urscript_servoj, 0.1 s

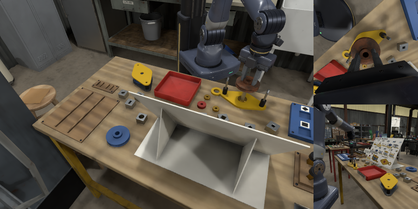R joints 13 21 85 -1 73 57, 469 -95 116, 0 -1 -100, 94 35 0, 35. Torso joints 380. Camera 916 -630 607, -67 22 -70, 36 93 -6
servoj([0.2237, 0.3731, 1.4887, -0.0093, 1.2758, 0.9917])
rq_move(174)
set_torso([0.380])

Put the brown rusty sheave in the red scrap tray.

servoj([0.2228, 0.3510, 1.4415, -0.0093, 1.3431, 0.9918])
rq_move(255)
